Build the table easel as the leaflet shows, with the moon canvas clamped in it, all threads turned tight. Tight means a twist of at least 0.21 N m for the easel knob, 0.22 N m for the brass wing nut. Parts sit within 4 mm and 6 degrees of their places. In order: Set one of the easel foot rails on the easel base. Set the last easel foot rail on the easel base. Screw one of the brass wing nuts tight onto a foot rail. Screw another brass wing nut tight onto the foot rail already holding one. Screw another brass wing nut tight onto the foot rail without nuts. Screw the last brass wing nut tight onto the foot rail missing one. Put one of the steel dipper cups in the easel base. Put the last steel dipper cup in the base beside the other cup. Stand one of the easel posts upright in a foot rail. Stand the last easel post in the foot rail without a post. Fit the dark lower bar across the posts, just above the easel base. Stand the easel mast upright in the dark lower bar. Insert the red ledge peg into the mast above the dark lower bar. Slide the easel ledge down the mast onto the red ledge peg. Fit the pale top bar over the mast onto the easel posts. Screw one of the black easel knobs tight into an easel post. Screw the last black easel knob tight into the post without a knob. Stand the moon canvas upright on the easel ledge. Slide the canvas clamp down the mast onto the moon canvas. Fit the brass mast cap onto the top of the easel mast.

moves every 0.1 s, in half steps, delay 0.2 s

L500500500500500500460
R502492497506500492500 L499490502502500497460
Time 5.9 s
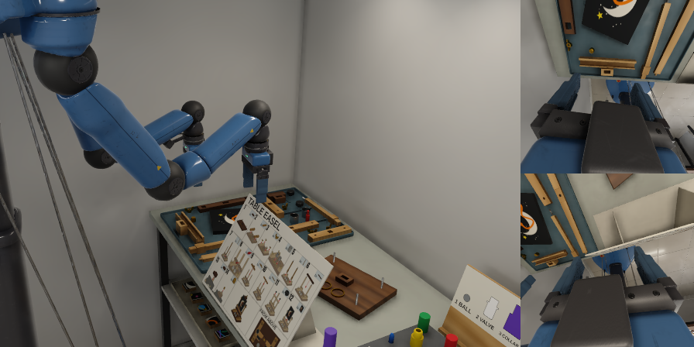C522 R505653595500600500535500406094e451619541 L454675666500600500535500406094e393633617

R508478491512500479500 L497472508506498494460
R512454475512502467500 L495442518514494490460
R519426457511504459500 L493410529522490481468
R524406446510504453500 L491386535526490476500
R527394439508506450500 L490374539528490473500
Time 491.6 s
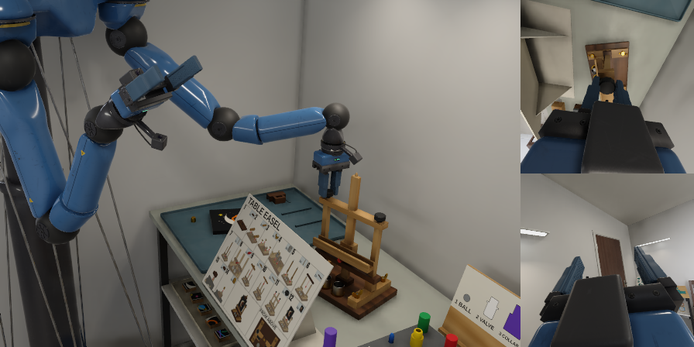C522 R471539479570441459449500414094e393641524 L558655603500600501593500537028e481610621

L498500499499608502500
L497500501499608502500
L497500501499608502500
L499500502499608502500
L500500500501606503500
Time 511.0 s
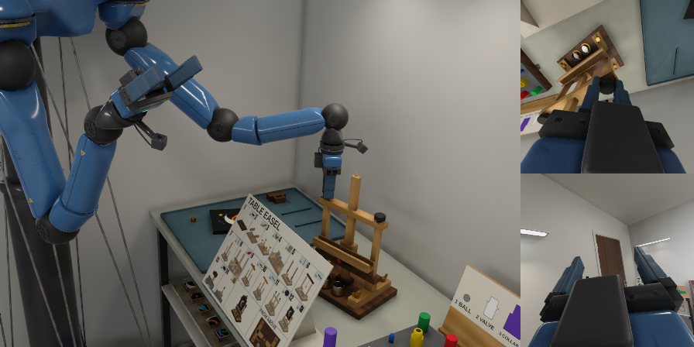C522 R471539479570441459449500414094e393641524 L558656603500600500502500600028e481611621

hold
L500502500500500500500
hold
hold
hold
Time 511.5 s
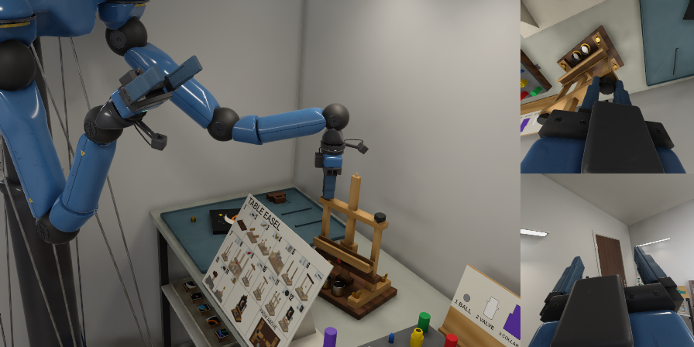C522 R471539479570441459449500414094e393641524 L558656603500600500502500600028e481611621

L500500500500476500500
L498498499500432500500
L498498499500402500500
L500500500500394500500
L500500500500392500500
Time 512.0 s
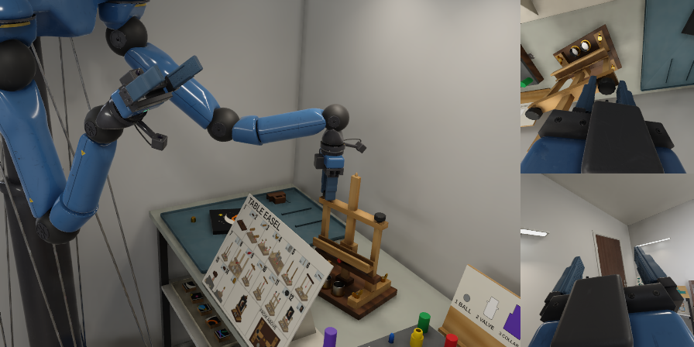C522 R471539479570441459449500414094e393641524 L558656603500600500487500599039e481611621

L500498500500392500500
L500498500500392500500
L500500500500392500500
L500500500500392500500
L499500502500394500500
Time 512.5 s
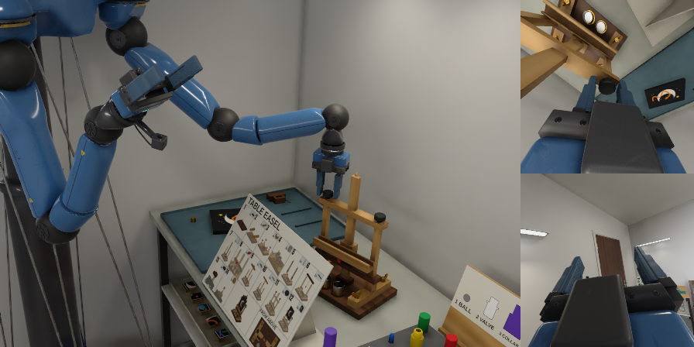C522 R471539479570441459449500414094e393641524 L558656603500600499409500541039e481611621

L499498502500394500500
L500498500502392501500
L500500500502392501500
L500500500500392500500
L500500500500392500500
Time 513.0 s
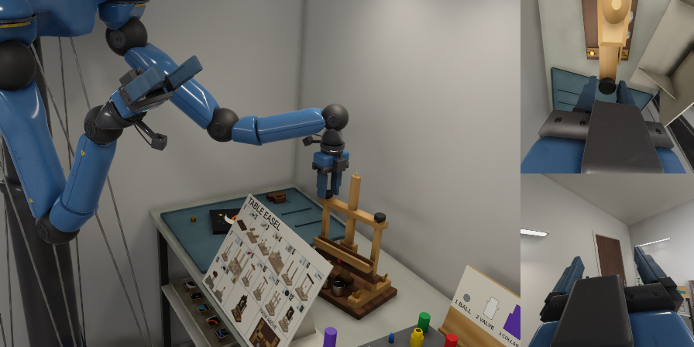C522 R471539479570441459449500414094e393641524 L558656603500600500424500435039e481611621

L500498500500392500500
L498498499501392498500
L497500501501392498500
L499500502500392500500
L500498500500394500500
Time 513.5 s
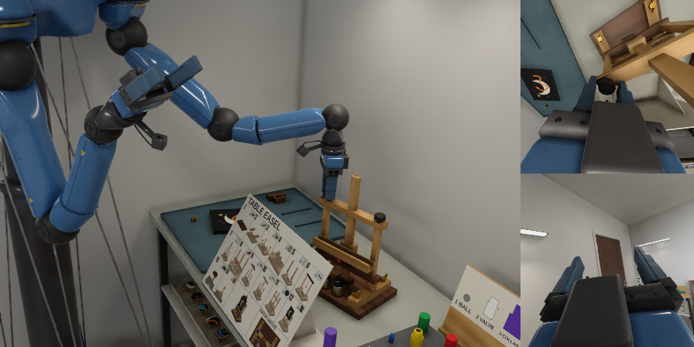C522 R471539479570441459449500414094e393641524 L558656603500600500516500401039e481611621

L500498500500392500500
L500500500500392500500
L500500500500392500500
L500500500501394498500
L499500502501394498500
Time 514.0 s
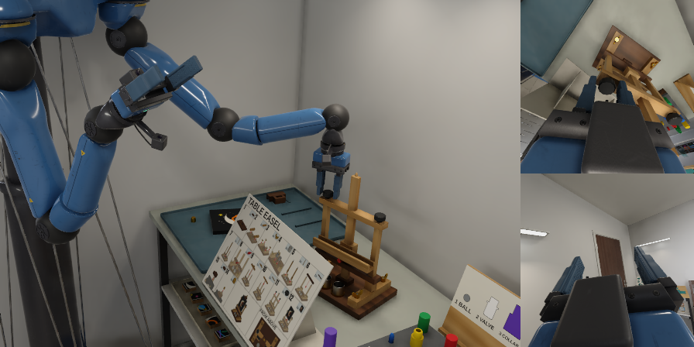C522 R471539479570441459449500414094e393641524 L558656603500600500593500463039e481611621

L497500501500392500500
L500500500500392500500
L500498500500392500500
L500498500500416500500
L500500500500460500500
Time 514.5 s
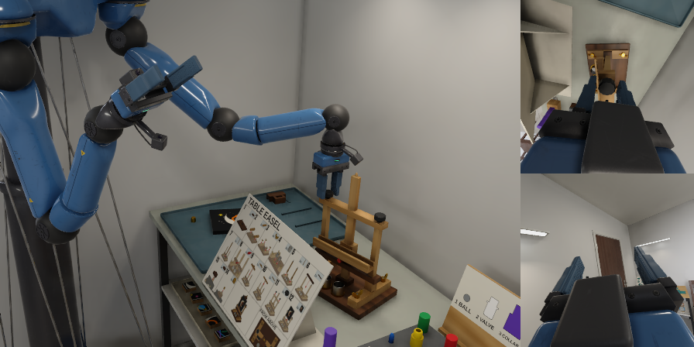C522 R471539479570441459449500414094e393641524 L558656603499600500586500552039e481611621

hold
hold
L498498499501502498461
hold
L499500502500500500500
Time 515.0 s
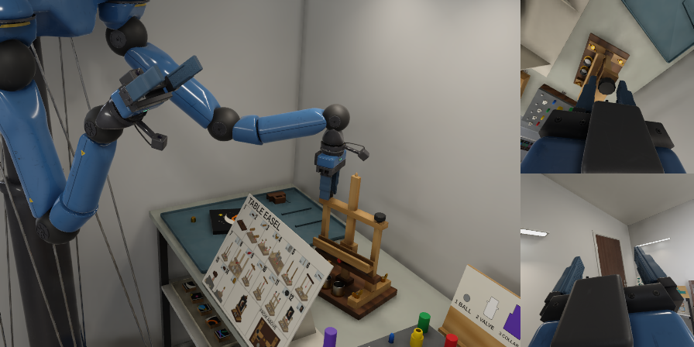C522 R471539479570441459449500414094e393641524 L558656603499600500551500586039e481610621

hold
hold
hold
L500500500500508500500
L500500500500546500500
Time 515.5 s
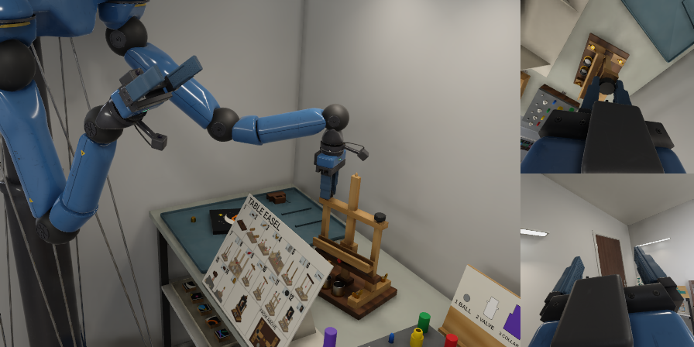C522 R471539479570441459449500414094e393641524 L558656603500600500552500586028e481611621

L500500500500586500500
L500498500500602500500
L498498499500606500500
L498498499499608502500
L500498500499608502500
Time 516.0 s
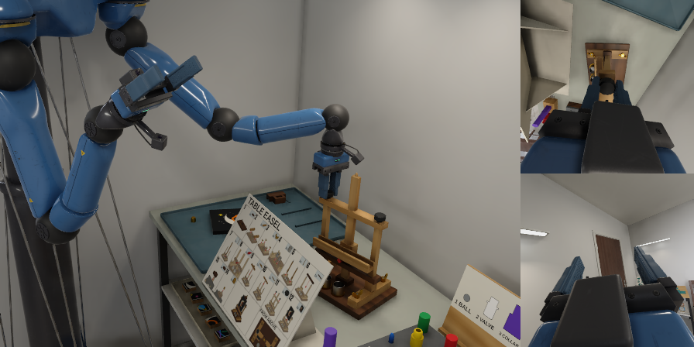C522 R471539479570441459449500414094e393641524 L558656603500600501583500555028e481611621

L499498502499608502500
L497498501499608502500
L498498499499606502500
L498498499501606503500
L497498501501608503500
